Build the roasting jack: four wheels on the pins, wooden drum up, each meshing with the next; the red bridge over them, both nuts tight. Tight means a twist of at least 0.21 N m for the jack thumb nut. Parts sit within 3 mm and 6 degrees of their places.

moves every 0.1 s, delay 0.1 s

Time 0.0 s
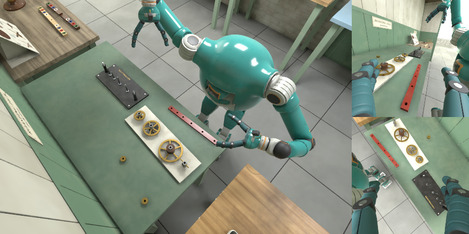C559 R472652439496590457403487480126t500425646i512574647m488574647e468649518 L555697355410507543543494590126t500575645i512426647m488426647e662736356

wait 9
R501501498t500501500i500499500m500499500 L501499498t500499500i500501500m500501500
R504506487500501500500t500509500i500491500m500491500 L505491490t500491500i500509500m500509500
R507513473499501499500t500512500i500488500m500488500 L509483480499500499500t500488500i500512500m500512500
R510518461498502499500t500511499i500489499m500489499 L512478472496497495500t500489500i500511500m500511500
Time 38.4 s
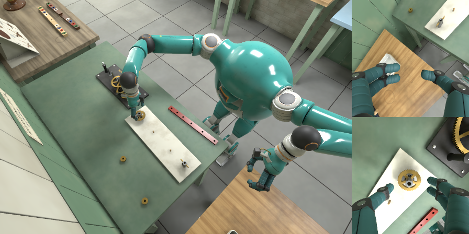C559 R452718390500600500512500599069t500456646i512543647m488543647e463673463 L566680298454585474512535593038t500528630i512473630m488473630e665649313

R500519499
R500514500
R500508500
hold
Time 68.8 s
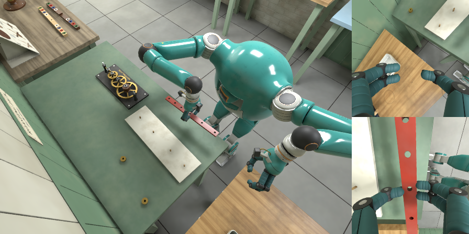C559 R518714384501600499566500575020t500480629i512517630m488517630e468666438 L566680298454585474512535593038t500528630i512473630m488473630e665649313

R467487526
R465495527501501500500e494497545
R464498527e497497545
R464498527
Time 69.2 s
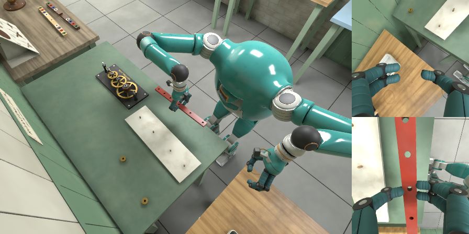C559 R503709395501600499567500574020t500480629i512517630m488517630e464663455 L566680298454585474512535593038t500528630i512473630m488473630e665649313

R464499527500501500500
R464499527
R464498527500501501500
R464498527501501501500
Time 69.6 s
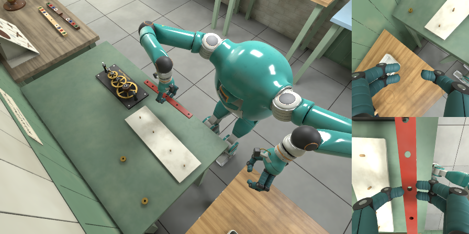C559 R487709406501600499568500574020t500480629i512517630m488517630e465663475 L566680298454585474512535593038t500528630i512473630m488473630e665649313

R464498527501501501500
R464499527
R464499528500501500500
R464498528500502500500
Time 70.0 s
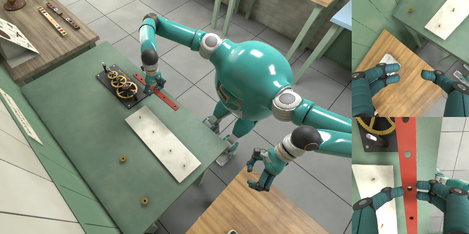C559 R471710418501600500568500573020t500480629i512517630m488517630e468662490 L566680298454585474512535593038t500528630i512473630m488473630e665649313

R465498527
R465498526
R464498527501501501500
R464498527
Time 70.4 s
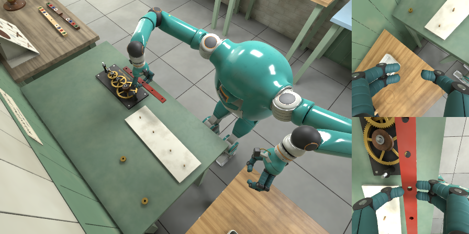C559 R456709429501600500570499572020t500480629i512517630m488517630e473661500 L566680298454585474512535593038t500528630i512473630m488473630e665649313

R465498527
R465498527500501500500e506496508
R465498527e504497505
R465498527500501501500e502499503
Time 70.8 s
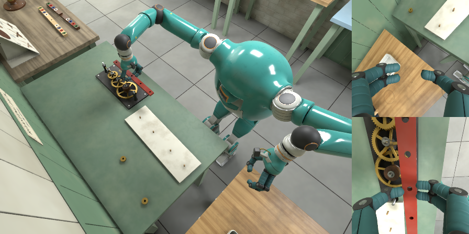C559 R438709442501600500571499571020t500480629i512517630m488517630e476660505 L566680298454585474512535593038t500528630i512473630m488473630e665649313

R468500525e501499501
R472500522e499501499
R479502516e498503498
R486505511
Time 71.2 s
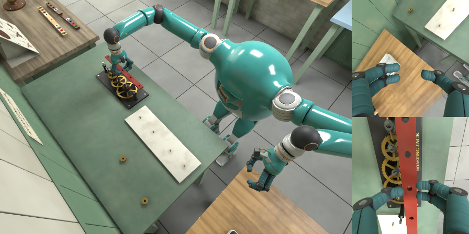C559 R426710451501600500571499570020t500480629i512517630m488517630e476660505 L566680298454585474512535593038t500528630i512473630m488473630e665649313

R493503505
hold
hold
hold
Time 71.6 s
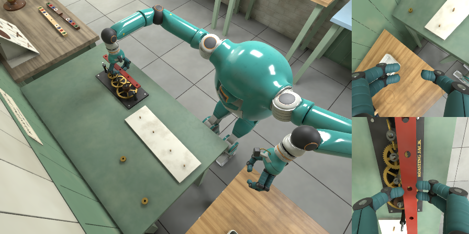C559 R423712453501600500571499570020t500480629i512517630m488517630e476661505 L566680298454585474512535593038t500528630i512473630m488473630e665649313

hold
R496499496
R492500491499500500500
R491500487
R491500488499500500500
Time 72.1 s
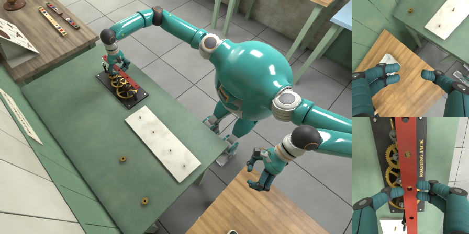C559 R421712450501600499571500570020t500480629i512517630m488517630e474662501 L566680298454585474512535593038t500528630i512473630m488473630e665649313

R493501491
R495502494
hold
hold
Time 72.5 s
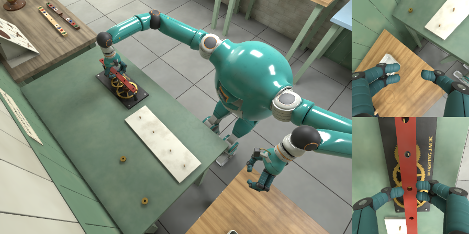C559 R418713447501600499571500570020t500480629i512517630m488517630e472664498 L566680298454585474512535593038t500528630i512473630m488473630e665649313

hold
hold
R500498499
R500498499499500500500
R500498500
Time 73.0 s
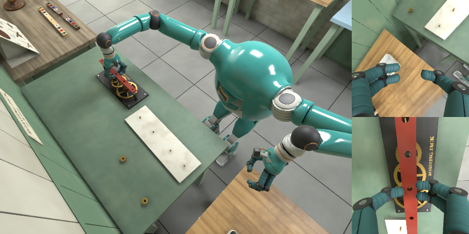C559 R418714446501600499571501570020t500480629i512517630m488517630e472664498 L566680298454585474512535593038t500528630i512473630m488473630e665649313

R500500501
R500502500
R501503500
R501503500
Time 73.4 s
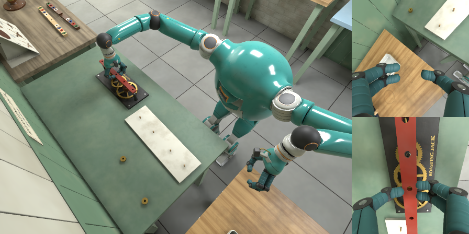C559 R418715446501600498571501570020t500480629i512517630m488517630e472664498 L566680298454585474512535593038t500528630i512473630m488473630e665649313

R500503500
R500504500
R501504500
R501504500
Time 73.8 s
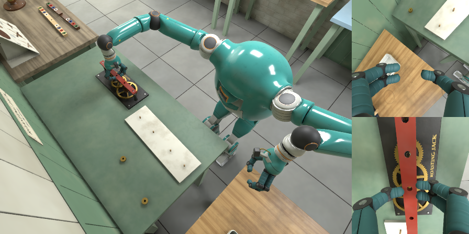C559 R418718446501600498571501570020t500480629i512517630m488517630e472665499 L566680298454585474512535593038t500528630i512473630m488473630e665649313

R500503500
R500504500
R500504500
R501504500
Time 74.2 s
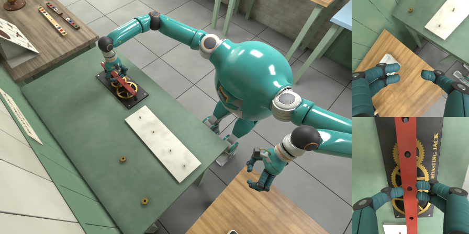C559 R418720446501600498571501570020t500480629i512517630m488517630e472665499 L566680298454585474512535593038t500528630i512473630m488473630e665649313

R501502500
hold
hold
R500498500
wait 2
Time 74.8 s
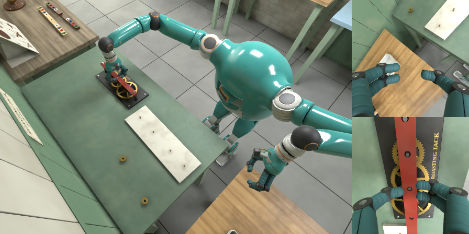C559 R418720446501600498571501570020t500480629i512517630m488517630e472665499 L566680298454585474512535593038t500528630i512473630m488473630e665649313

hold
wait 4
R500502500t500511494i500491495m500491495 L513497499502493497500
R500503500500501500500t500503499i500497499m500497499 L526495499504485495500
R501503500500500500500t500499500i500501500m500501500 L532494499504477495500
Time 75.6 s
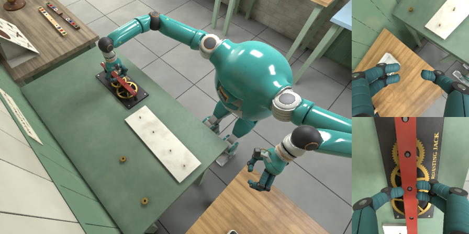C559 R418720446500600498571501570021t500480629i512517630m488517630e472665499 L570679298458587473506533594038t500528630i512473630m488473630e666648315

R500503500500499500500t500498500i500502500m500502500 L533493498504473495500
R500502500t500497500i500503500m500503500 L534493497507472497500
R500500500t500496500i500504500m500505500 L535493497510472499500
R501489500t500491501i500511500m500510500 L534494497514474498500
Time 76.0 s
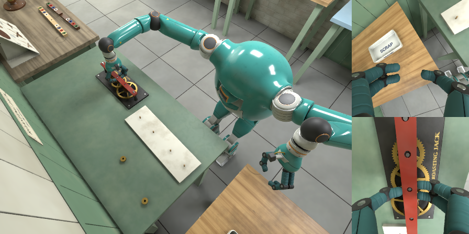C559 R418721446500600498571501571026t500477629i512520630m488520630e472666499 L583676297473590467475526593038t500528630i512473630m488473630e669647318

R501478499500499501500t500493501i500508500m500508500 L531494497517476496500e503499503
R501470498499495503500t500496500 L529494496519479493500
R501468496498490506500 L527495496520482491500
R503473492497483511500 L524496496517485491500e494492500
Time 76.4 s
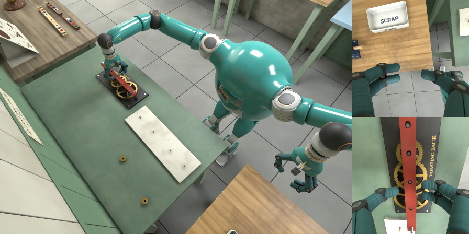C559 R418711446497600496567505574042t500470630i512528630m488528630e473662500 L598673296490599486441505580038t500528630i512473630m488473630e670646320

R505481489496477515500i500500501 L520496497512489492500e497489505
R506487487497474516500 L512497499506494495500
R506490486500473515500 L504499500
R506493485502473514500
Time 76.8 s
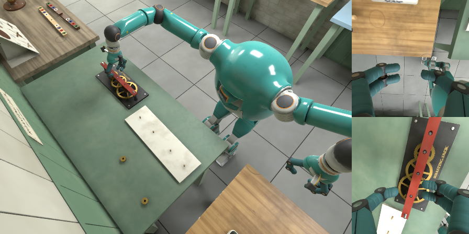C559 R420703441481597489540518590043t500469629i512529631m488529630e477660505 L606672296500600500430499572038t500528630i512473630m488473630e670643321

R506494485503473513500
R506495485503472512500
R505495485504472510500
R505496484505471509500
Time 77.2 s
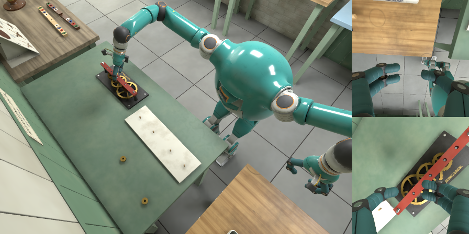C559 R422701435468593481496518598042t500469629i512529631m488529630e479658509 L606672296500600500430500572038t500528630i512473630m488473630e670643321

R506497483504471509500
R506496482503471510500
R506495482502472510500
R506496481502475510500
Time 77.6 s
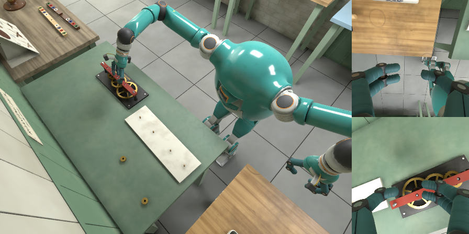C559 R425698426464589471448507585042t500469629i512529631m488529630e480658509 L606672296500600500430500572038t500528630i512473630m488473630e670643321

R506496482501479509500
R504498489500488506500
R502499496
R500500500
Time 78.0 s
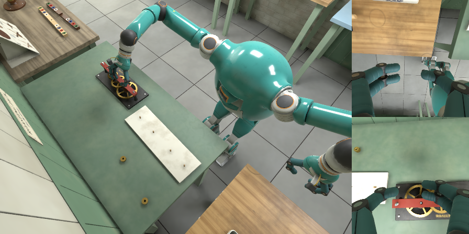C559 R427697420463585463429500570042t500469629i512529631m488529630e480658509 L606672296500600500430500572038t500528630i512473630m488473630e670643321

hold
hold
hold
B500499500
B502496498
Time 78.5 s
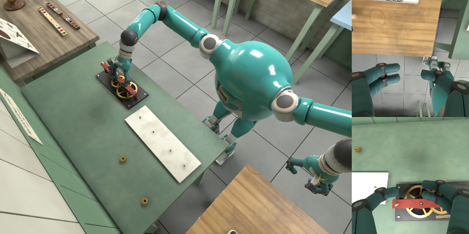C559 R427697420463585463429500570042t500469629i512529631m488529630e480658509 L606672296500600500430500572038t500528630i512473630m488473630e670643321

B504493496
B507489494
B509484493
B511480491
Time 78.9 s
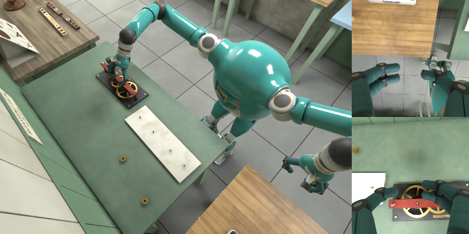C559 R424697423462585463429500571042t500469629i512529631m488529630e477658512 L601672297500600500431500572038t500528630i512473630m488473630e665643322

B512477489
B514475488
B516472487
B517469485
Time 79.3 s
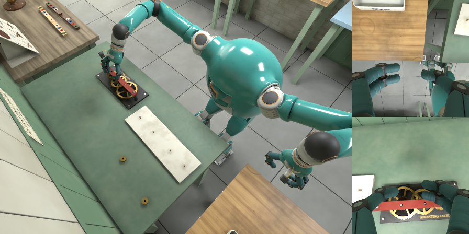C559 R412697434461585464432500573042t500469629i512529631m488529630e467658522 L585672302500600500434500575038t500528630i512473630m488473630e647643325

B518466484
B519465483
B520463482
B520462482
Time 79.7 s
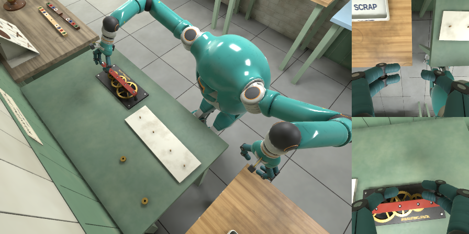C559 R399697448460585466435500576042t500469629i512529631m488529630e459658532 L566672309500600500437500578038t500528630i512473630m488473630e632643328

B521462482
B521462481
B521462481
B520462482
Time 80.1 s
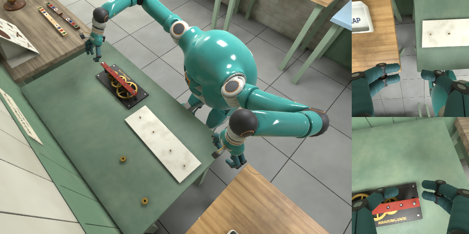C559 R381697469458585469440500580042t500469629i512529631m488529630e445658551 L538672319500600500442500582038t500528630i512473630m488473630e602643335

B520463483
B519465483
B518467484
B517469485
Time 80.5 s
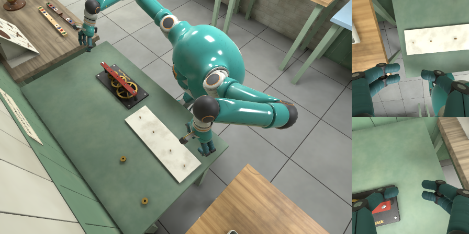C559 R367697488456585471445500583042t500469629i512529631m488529630e435658566 L516672330500600500446500584038t500528630i512473630m488473630e581643342

B516471486
B514474488
B512478489
B510481491
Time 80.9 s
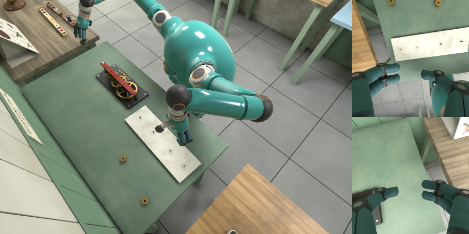C559 R356697503455585473448500585042t500469629i512529631m488529630e429658577 L499672339500600500450500587038t500528630i512473630m488473630e566643348

B509485493
B507489495
B504492496
hold
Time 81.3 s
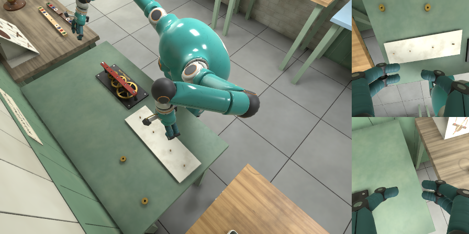C559 R351697510455585474450500586042t500469629i512529631m488529630e425658583 L491672343500600500452500588038t500528630i512473630m488473630e559643351

hold
hold
hold
hold
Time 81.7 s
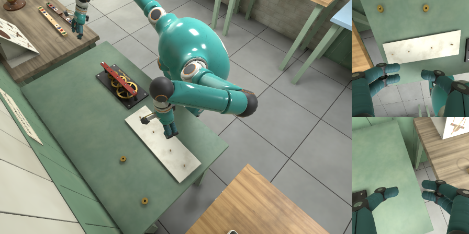C559 R351697511454585474450500587042t500469629i512529631m488529630e426658583 L491672344500600500452500588038t500528630i512473630m488473630e559643351

hold
hold
hold
L495507489497500502500e502494505
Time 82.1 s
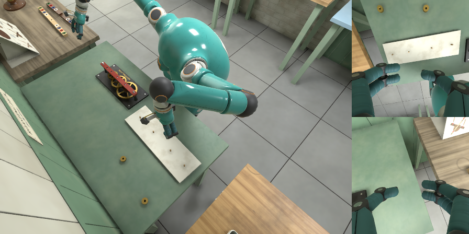C559 R351697511454585474450500587042t500469629i512529631m488529630e426658583 L490672344500600500452500588038t500528630i512473630m488473630e559643351

L489515478493500503500e502493506
L486519472488500505500
L485520470485500507500
L485521469483500508500
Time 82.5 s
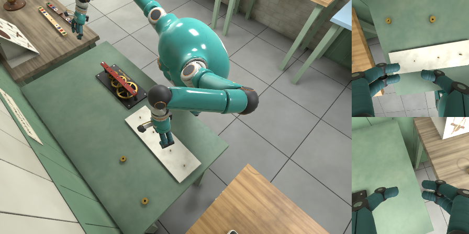C559 R351697511454585474450500587042t500469629i512529631m488529630e425658583 L485680332493599485451510587038t500528630i512473630m488473630e560641353

L484522468483501508500
L482524465485501507500
L481525462488500505500
L480527461494500503500
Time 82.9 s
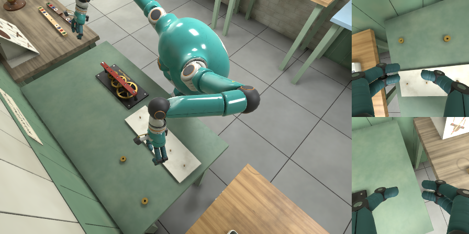C559 R351697511454585474450500587042t500469629i512529631m488529630e425658583 L477690317485592465450524584038t500528630i512473630m488473630e559641353

L480528460500500500500
L480529461506501497500
L482531464511501495500
L485533471514500493500
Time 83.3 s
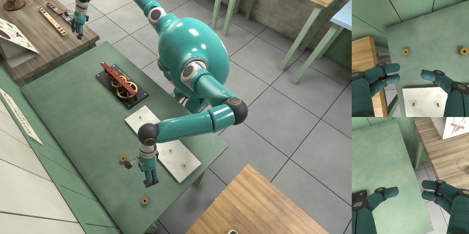C559 R351697511454585474450500587042t500469629i512529631m488529630e425658583 L470701302486594470452520585038t500528630i512473630m488473630e551646345

L488534477515500493500
L491535482515500493500
L493534485513500493500
L494530489509500495500
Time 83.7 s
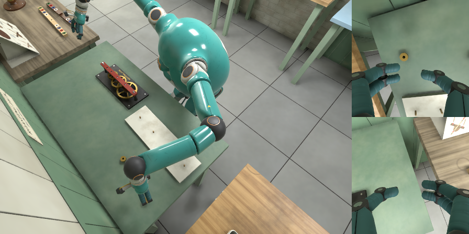C559 R351697511454585474450500587042t500469629i512529631m488529630e425658583 L465717292497600495453503588038t500528630i512473630m488473630e530664334

L495523492505500497500
L498512496
L499504499
hold
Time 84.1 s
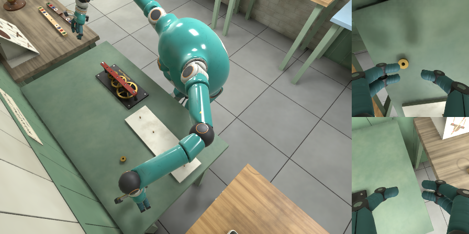C559 R351697511454585474450500587042t500469629i512529631m488529630e425658583 L464724290500600500453500588038t500528630i512473630m488473630e525668333

L500500500500500500500
hold
L501501499
L505506493
L508513488500499500500
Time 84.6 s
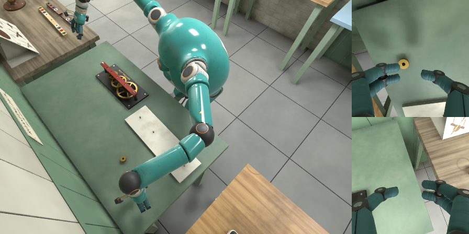C559 R351697511454585474450500587042t500469629i512529631m488529630e425658583 L465725289500600500453500588038t500528630i512473630m488473630e525668333

L506520491
L503524496e500503500
L501522499
L500516500
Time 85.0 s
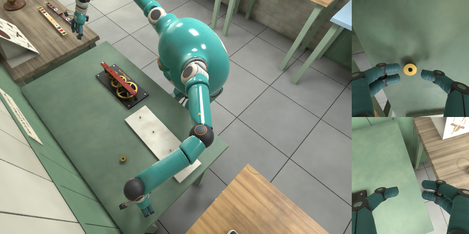C559 R351697511454585474450500587042t500469629i512529631m488529630e425658583 L467734286500600500453500588038t500528630i512473630m488473630e524670333

L500510501
hold
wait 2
L499499499t500495500i500505500m500505500
hold
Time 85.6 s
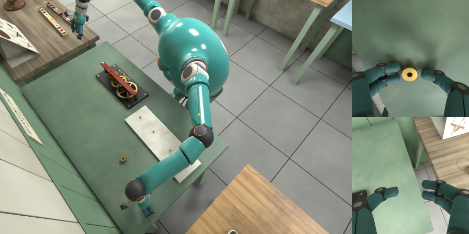C559 R351697511454585474450500587042t500469629i512529631m488529630e425658583 L467736286500600500453500588037t500528630i512473631m488473631e524671333

Li500505500m500505500
Lt500497500i500505500m500505500
Li500505500m500505500
Lt500497500i500505500m500505500
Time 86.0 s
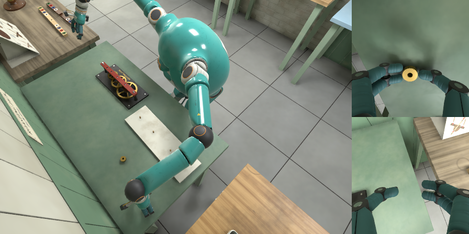C559 R351697511454585474450500587042t500469629i512529631m488529630e425658583 L467736286500600500453500588027t500523630i512479630m488479630e524671333

Lt500497500i500505500m500505500
Lt500499500i500505500m500500499
Lt500500499i500500499m500501499
Lt500497498i500502499m500503499
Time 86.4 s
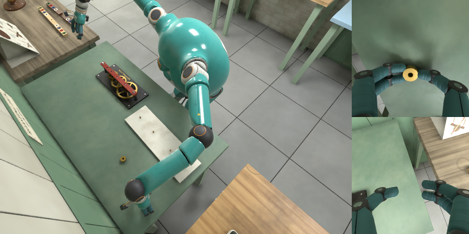C559 R351697511454585474450500587042t500469629i512529631m488529630e425658583 L466736286500600500453500588021t500521630i512484631m488483631e524671333

Lt500495497i500502498
L500498500m500504499
L500489500i500504498m500505498
L500476500t500496499
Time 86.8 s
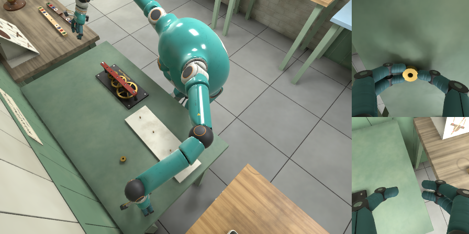C559 R351697511454585474450500587042t500469629i512529631m488529630e425658583 L466736286500600500453500588020t500520629i512484630m488483631e524671333

L500463500500501501500
L500455502499503501500
L498451508499505503500
L494452516498506505500
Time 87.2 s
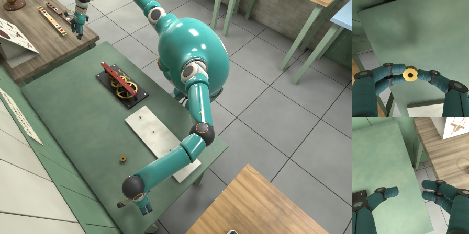C559 R351697511454585474450500587042t500469629i512529631m488529630e425658583 L466722286499600499454500589020t500521629i512484630m488483631e525667334

L489464529497507506500
L485478541497508507500
L483490548497509507500
L482496551497509508500t500495498
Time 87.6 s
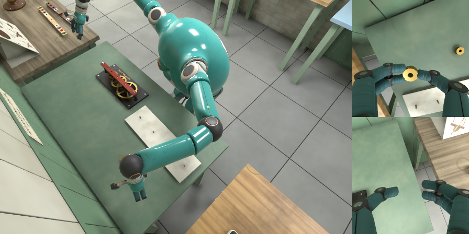C559 R351697511454585474450500587042t500469629i512529631m488529630e425658583 L462706298490599496464501593020t500521629i512484630m488483631e532660336

L481500551497510508500t500494498i500505498m500506497
L481501551496511508500
L481500552495511508500m500507497
L481500552495511507500
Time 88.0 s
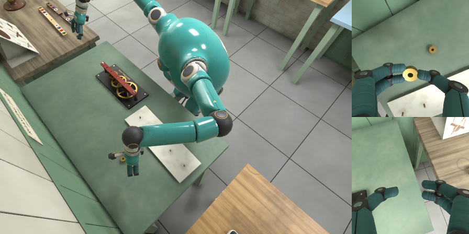C559 R351697511454585474450500587042t500469629i512529631m488529630e425658583 L453705320478597491478504598020t500520629i512484630m488483631e539655338

L481500551495511506500
L480500551495511505500
L481500551495512504500
L481500552495512503500e473512492
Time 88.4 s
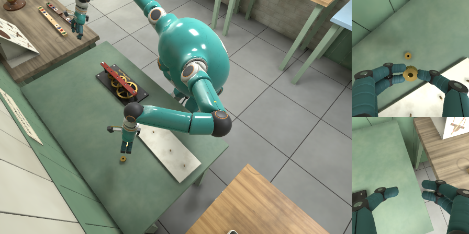C559 R351697511454585474450500587042t500469629i512529631m488529630e425658583 L445705342468594487494511599020t500520629i512484630m488483631e537656337

L481500552495512502500
L480500552495512501500
L480501551496512500500
L480500551496512499500
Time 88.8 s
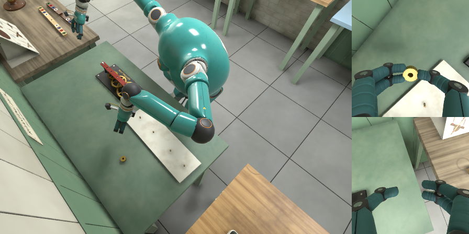C559 R351697511454585474450500587042t500469629i512529631m488529630e425658583 L436705365463592486512519597020t500520629i512484630m488483631e521663334

L481500551496512497500
L481500552496512496500
L480499552497512495500e439503523
L480500551497512494500
